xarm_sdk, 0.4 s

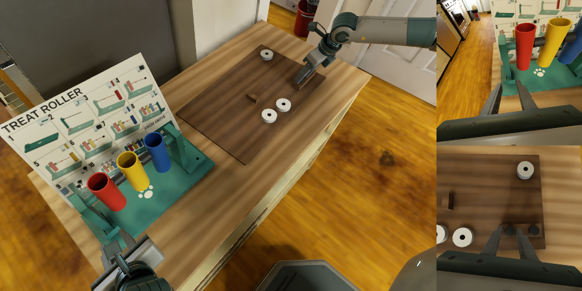R 647 -553 915, 30 -4 -95, -13 -99 0, 40. L 627 312 988, 74 -1 -67, -1 -100 0, 40. Base. Camera 358 244 1623, 37 -40 -84, -73 -68 0
right.set_servo_cartesian([646.8, -552.8, 914.8, -179.8, -17.4, -7.5])
right.set_gripper_position(263)
left.set_servo_cartesian([626.9, 312.3, 988.5, -180.0, -47.8, -0.7])
left.set_gripper_position(264)
base.move(0.0, 0.0, 0.0)

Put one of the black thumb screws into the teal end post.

right.set_servo_cartesian([647.7, -552.5, 911.9, -179.8, -17.4, -7.5])
right.set_gripper_position(0)
left.set_servo_cartesian([626.8, 312.3, 988.5, -180.1, -47.8, -0.6])
